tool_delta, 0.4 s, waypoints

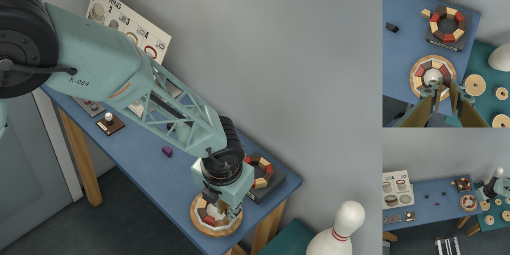R 98 983 587, 12 98 15, 79 0 -61, 18. Base. Camera 1069, 0 75 66, 100 0 0

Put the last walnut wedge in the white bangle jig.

R494499520500500500495 B500500500
